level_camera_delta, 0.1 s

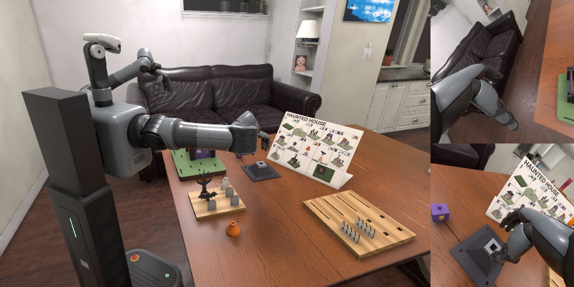R 231 545 1111, 3 100 3, 81 -4 58, 64, tips 16 7 124, 27 87 125, 6 87 125, -13 40 67. L -303 301 1390, 0 100 0, -46 0 -89, 96, tips 17 13 122, 29 -106 123, 6 -107 125, -18 -107 121. Base. Camera 673, 0 42 91, 100 -1 0

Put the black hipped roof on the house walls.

R510515496499518500499t500500500i500500500m500500500r500500500 L500500500
